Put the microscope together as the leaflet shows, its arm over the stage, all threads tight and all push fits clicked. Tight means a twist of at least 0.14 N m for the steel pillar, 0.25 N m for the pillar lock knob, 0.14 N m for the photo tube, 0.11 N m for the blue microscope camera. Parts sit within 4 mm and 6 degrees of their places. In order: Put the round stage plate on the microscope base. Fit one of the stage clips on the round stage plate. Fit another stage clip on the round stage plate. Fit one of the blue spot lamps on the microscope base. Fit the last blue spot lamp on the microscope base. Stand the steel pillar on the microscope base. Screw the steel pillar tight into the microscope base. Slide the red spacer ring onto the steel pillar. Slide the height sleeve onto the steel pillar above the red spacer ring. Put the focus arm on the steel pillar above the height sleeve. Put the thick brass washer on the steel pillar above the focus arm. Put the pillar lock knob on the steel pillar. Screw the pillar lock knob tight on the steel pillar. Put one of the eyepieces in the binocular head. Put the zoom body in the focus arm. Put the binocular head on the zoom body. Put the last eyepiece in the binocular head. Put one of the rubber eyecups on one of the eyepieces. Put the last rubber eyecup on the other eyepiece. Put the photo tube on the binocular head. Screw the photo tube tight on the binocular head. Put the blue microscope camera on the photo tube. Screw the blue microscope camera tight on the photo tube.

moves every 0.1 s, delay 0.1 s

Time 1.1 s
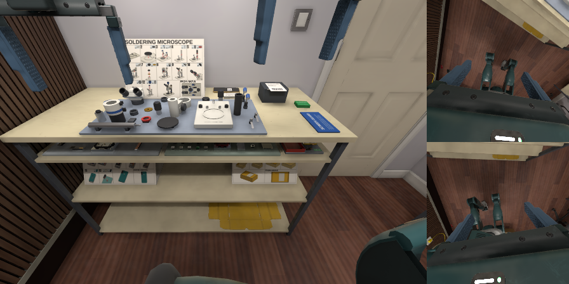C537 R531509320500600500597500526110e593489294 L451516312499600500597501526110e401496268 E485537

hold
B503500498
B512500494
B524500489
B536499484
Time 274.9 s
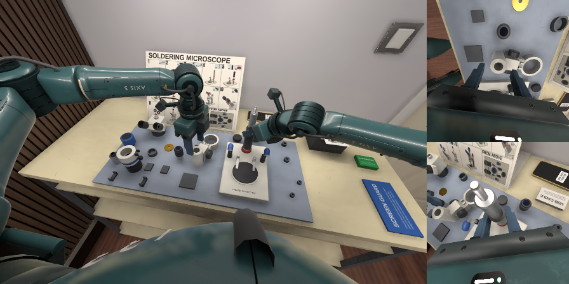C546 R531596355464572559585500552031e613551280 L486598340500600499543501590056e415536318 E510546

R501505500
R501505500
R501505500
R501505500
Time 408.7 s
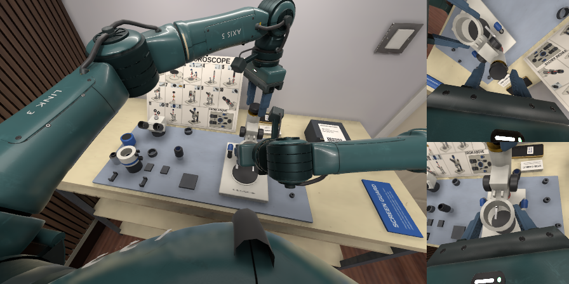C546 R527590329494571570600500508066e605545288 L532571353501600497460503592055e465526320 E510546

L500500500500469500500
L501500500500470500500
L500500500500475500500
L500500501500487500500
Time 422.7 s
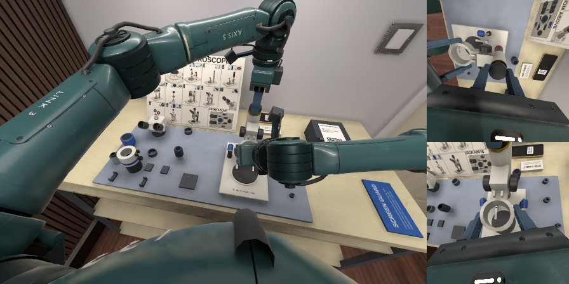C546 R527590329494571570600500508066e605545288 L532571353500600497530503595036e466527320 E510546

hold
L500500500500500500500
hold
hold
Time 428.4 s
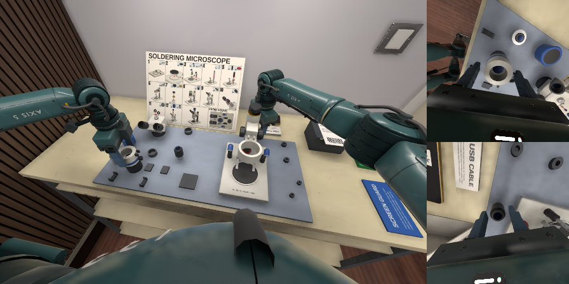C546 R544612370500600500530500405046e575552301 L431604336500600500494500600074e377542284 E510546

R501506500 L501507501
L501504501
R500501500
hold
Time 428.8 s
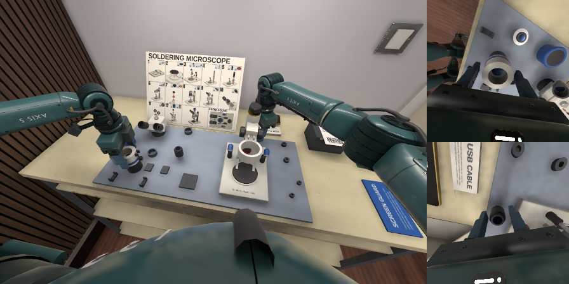C546 R545615370500600500530500405046e574553301 L431607336500600500494500600074e378542285 E510546

R500500500500500501460 L500500500500500500460
R500500500500500501460 L500500500500500500460
R500500500500500500460 L500500500500500500460
L500500500500500500460
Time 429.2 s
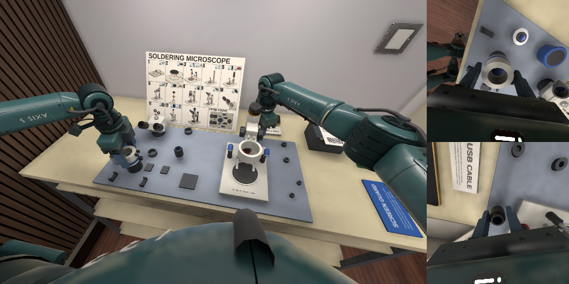C546 R545615370499600500530500405031e575553301 L431607336500600500494500600064e378542285 E510546

L500500500500500500460
L500500500500500500490
L500500500500500500490
L500500500500500500490
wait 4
R501495500 L500495501
R501488500 L501489500500499500500
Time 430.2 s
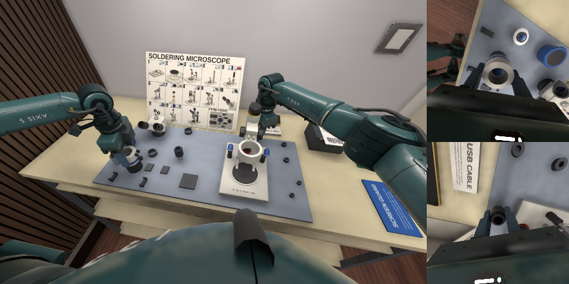C546 R545615370499600500530500405030e575553301 L431607336500600500494500600058e378542285 E510546

R501480501 L502482500500497500500
R501475500 L503478500500496500500
R501469500 L504472500500496500500
R502465500500499499500 L507467500500494500500
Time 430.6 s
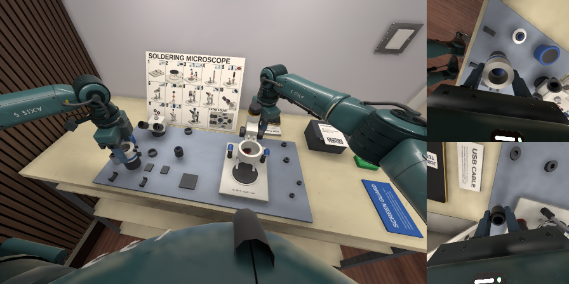C546 R545607370499600500530500405030e576549301 L432601336500600499490501600058e378541285 E510546

R507464498500497498500 L514468499500492500500
R512466496501494497500 L523472499500490500500
R518472493503491496500 L531477498500487500500
R521476491503488495500 L535480498500486500500e518488523
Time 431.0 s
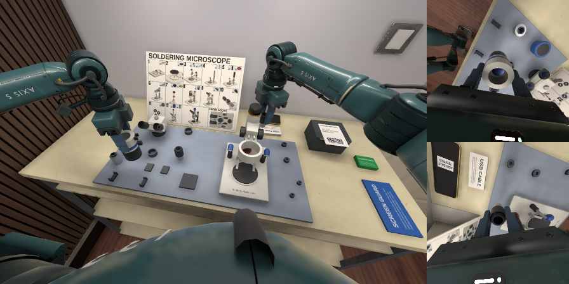C546 R548592369502600501534500406030e580542301 L438588336500600499479501598058e380539289 E510546

R523478489503486493500 L536482498500485500500
R524478488504485493500 L535482499500485500500
R525480487504485493500 L536483499500485500500
R524483487504485493500 L538484498500485500500
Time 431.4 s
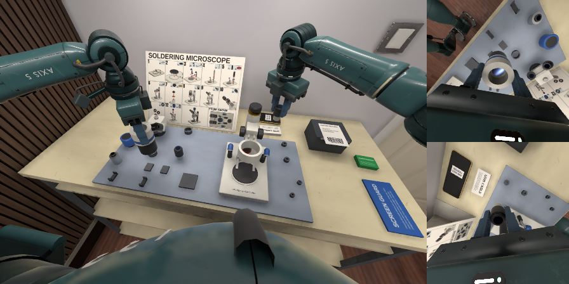C546 R557582365510599508553502415030e591536297 L453580335500600499458501591058e388534299 E510546

R519487486505486494500 L539484497500485500500
R514490486506486495500 L539483498501485500500
R511493485507485496500 L538483498501485500500
R508495485507485496500 L538483498500486500500
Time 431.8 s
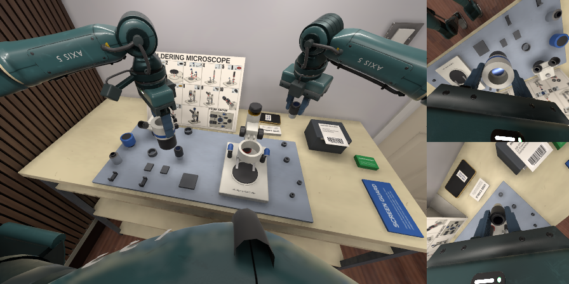C546 R566576359517597519570502429030e603533290 L470573335500600499438501579058e400530309 E510546

R507496485508486496500 L539484498500486500500
R506497484508486497500 L541487498500485500500
R506497483507486497500 L542492497500486500500e536488513
R506497484507485496500 L542496495500487500500
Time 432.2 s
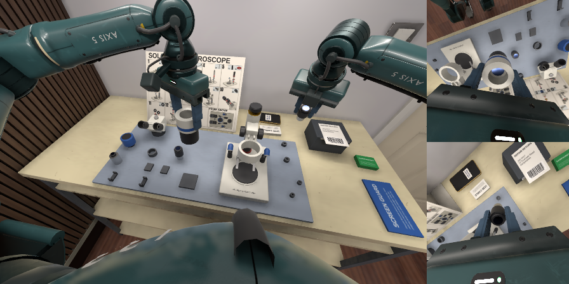C546 R569574352516592534584505447030e613534281 L487567334500600499422500563058e415526317 E510546

R507497484508485496500 L540497494501486499500
R508497484508486497500 L538496494501486499500
R507495484507486497500 L538496494500487500500
R506495484507485496500 L539497494500487500500
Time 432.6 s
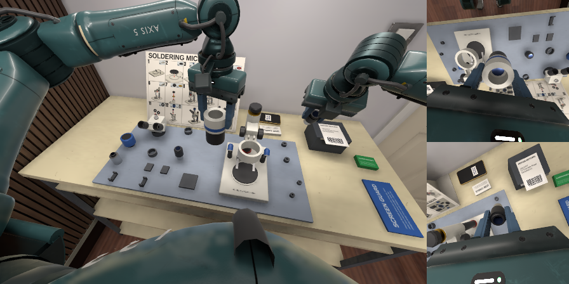C546 R572573345512587548594505467030e622535270 L504566332500600500411500546058e431522321 E510546

R506496485507486496500 L537498494500487500500
R505497486507488497500 L534500494500489500500
R504496488506490498500 L527503495500491500500
R503497490504491498500 L521505497500492500500
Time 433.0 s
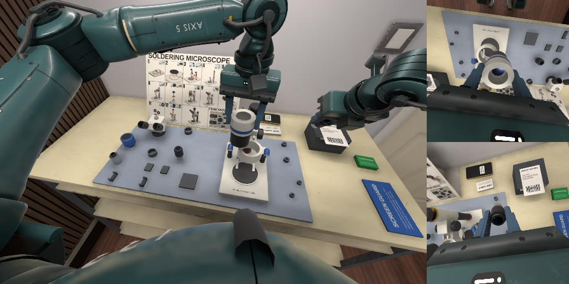C546 R574571339505580559599502488030e629536258 L521566329500600499404500528058e447521322 E510546

R502497492503493498500 L513507498500494499500
R501498495502495499500 L507508499501497499500
R501498497 L502505499500499500500
hold
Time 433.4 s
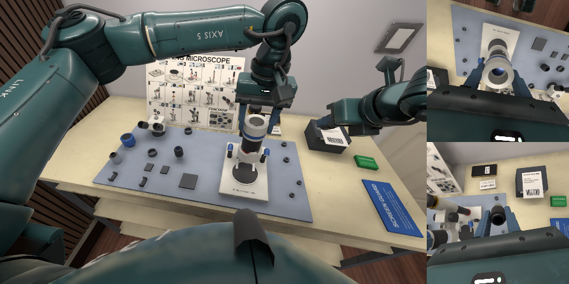C546 R575570335501577564600500499030e631537251 L527569328500600500402501520058e452522322 E510546

R500500500501500499500 L500498500500500500500
hold
R500500500500500500500
hold
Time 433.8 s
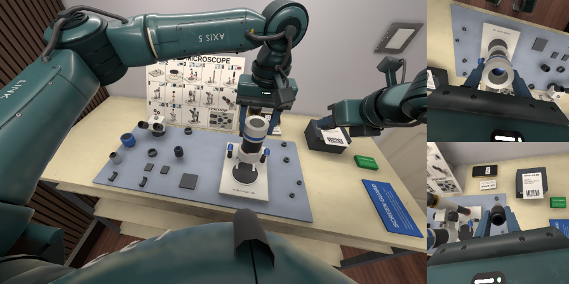C546 R576570335501577564600500499030e632537251 L527570328500600499402500520058e453522322 E510546

hold
hold
L499499499
L498499499
hold
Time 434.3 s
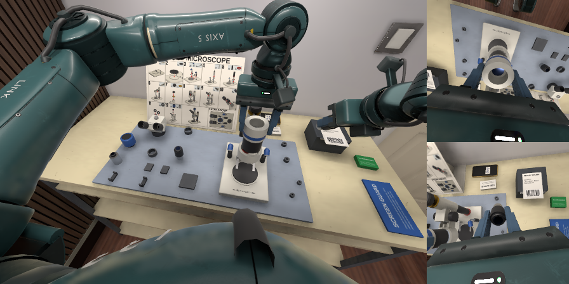C546 R576570335501577564600500499030e632537251 L527570328500600499402500520058e452522322 E510546

hold
L500499499
L500500499
L500501500
L500501500
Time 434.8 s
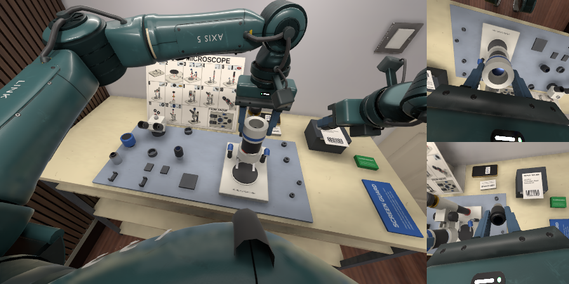C546 R576570335501577564600500499030e632537251 L527570328500600499402500520058e452522322 E510546

L500501500
L500501500
L500501500
L500501500
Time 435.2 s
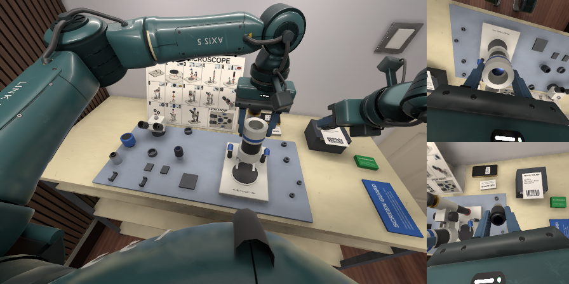C546 R576570335501577564600500499030e632537251 L527571328500600499402500520058e452523322 E510546

L500502500
L500503500
L500503500
L500503500
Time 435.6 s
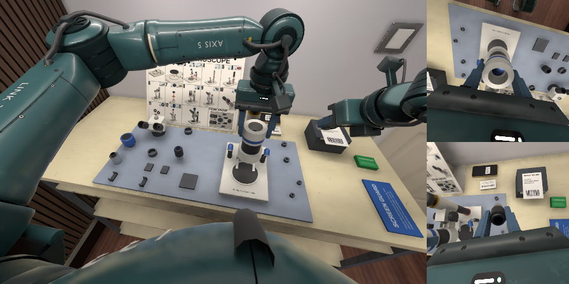C546 R576570335501577564600500499030e632537251 L527573328500600499402500520058e452523322 E510546

L500504499
L500504499
L500503500
L500503500
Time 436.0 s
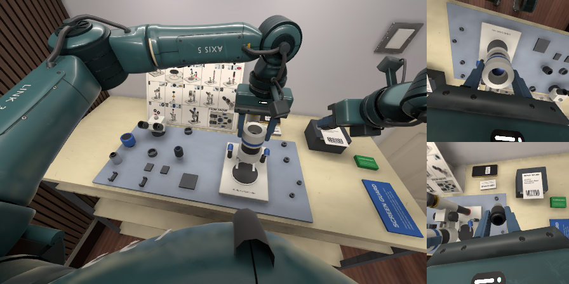C546 R576570335501577564600500499030e632537251 L527575328500600499402500520058e452524322 E510546

L500503500
L500503500
L500503500
L500503500
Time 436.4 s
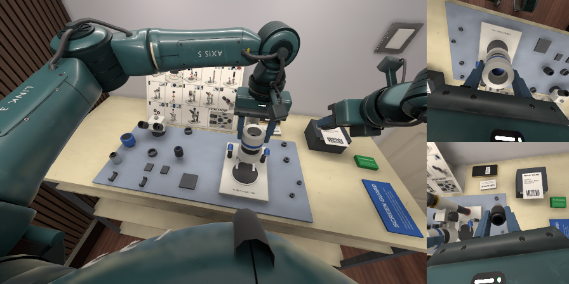C546 R576570335501577564600500499030e632537251 L527577328500600499402500520058e452525322 E510546

L500503500
L500503500
L500502500
L500502500
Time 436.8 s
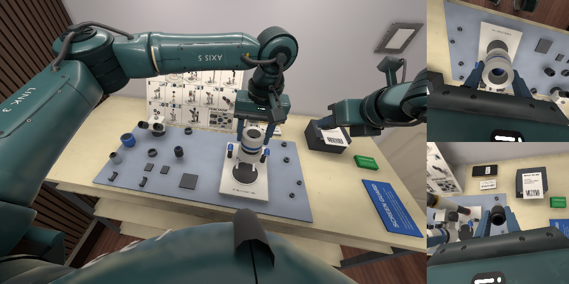C546 R576570335501577564600500499030e632537251 L527579328500600499402500520058e452526322 E510546

hold
L500501500
L500501500
L500501500
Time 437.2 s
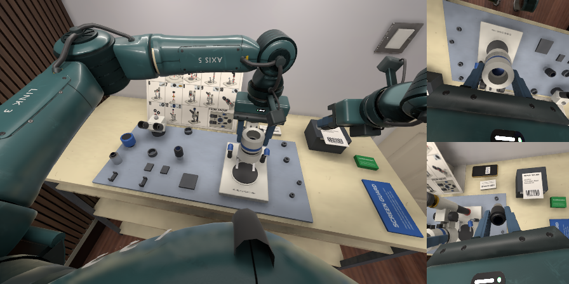C546 R576570335501577564600500499030e632537251 L527580328500600499402500520058e452527323 E510546

L500501500
L500501500
L500501500
L500501500
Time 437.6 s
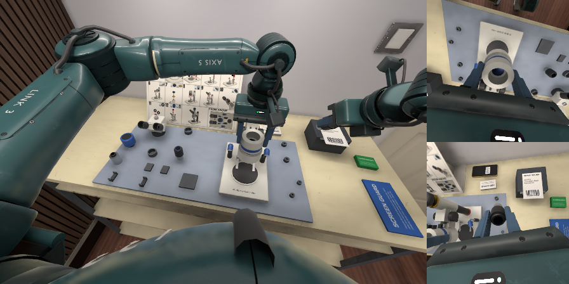C546 R576570335501577564600500499030e632537251 L527581328500600499402500520058e452527323 E510546

L500501500
L500501500
L500501500
L500501500
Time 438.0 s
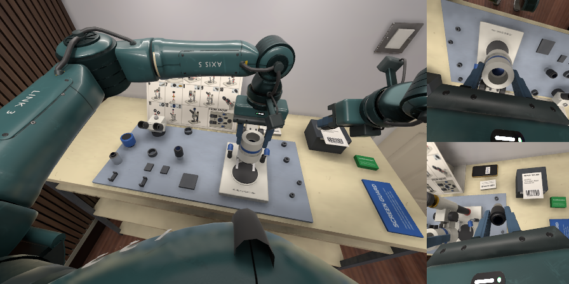C546 R576570335501577564600500499030e632537251 L527582328500600499402500520058e452528323 E510546

L500501500
L500502500
hold
L500499500
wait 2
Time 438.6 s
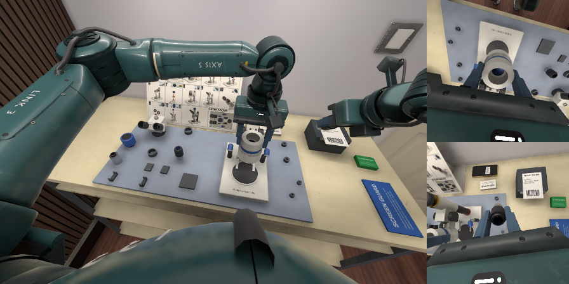C546 R576570335501577564600500499030e632537251 L527582328500600499402500520058e452528323 E510546

hold
hold
L500500500
L500501500
L500503500
hold
L500504500
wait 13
L500499500500500500500
hold
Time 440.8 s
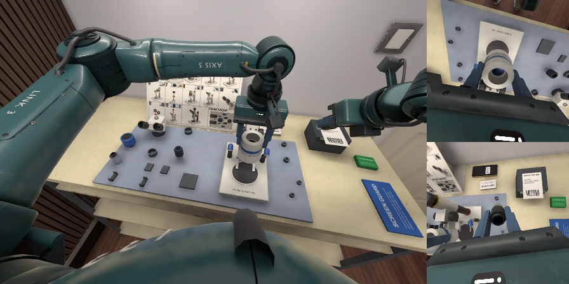C546 R576570335501577564600500499030e632537251 L527582328500600500402500519058e452528323 E510546

hold
hold
L500500500500500500518
hold
hold
